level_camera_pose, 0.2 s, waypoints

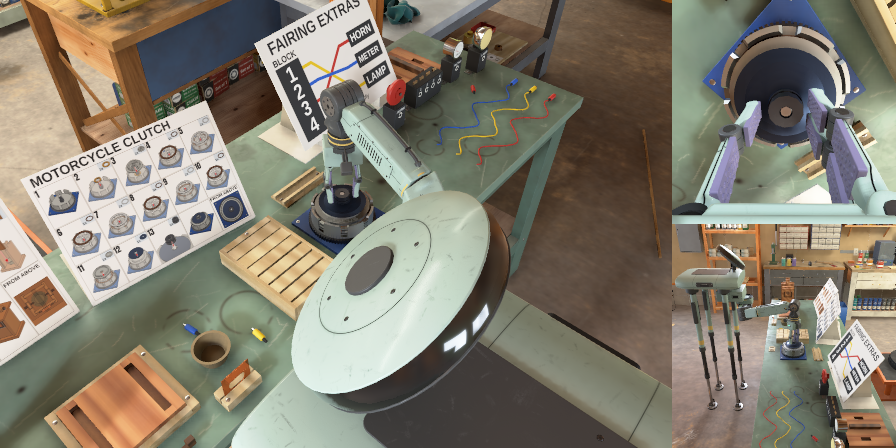R 4 911 991, 0 100 0, -99 0 -10, 46. Base. Camera 1837, -1 72 70, 100 1 0
R501728498500600500401500490046 B500500500

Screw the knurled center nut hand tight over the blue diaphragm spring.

R501728498500600500452500413046
